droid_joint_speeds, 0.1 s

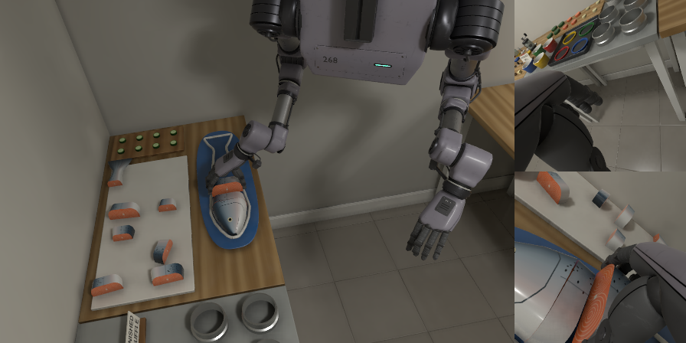R joints -51 4 114 -40 -54 86, 133 -371 69, -2 -1 -100, 47 -88 0, 96, tips 15 1 126, 27 113 119, 5 112 122, -16 110 120, -40 105 101. L joints -45 5 139 19 -60 -26, 219 235 149, 0 0 -100, -90 44 0, 96, tips 15 12 123, 26 -105 124, 5 -106 125, -16 -106 122, -40 -102 103. Torso joints 710. Base. Camera 972 129 1027, -66 -31 -68, -36 93 -8

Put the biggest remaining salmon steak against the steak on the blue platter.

[0.18, -0.02, -0.45, -0.21, 0.18, 0.20, 0.15, 0.000, 0.000, 0.000, 0.000, 0.000, 0.000, 0.000, 0.000, 0.000, 0.000, 0.000, 0.000, 0.000, 0.000, 0.000, 0.00, -0.01, 0.00, 0.00, 0.00, 0.00, 0.00, 0.000, 0.000, 0.000, 0.000, 0.000, 0.000, 0.000, 0.000, 0.000, 0.000, 0.000, 0.000, 0.000, 0.000, 0.000, 0.000, 0.000, 0.000, 0.00]
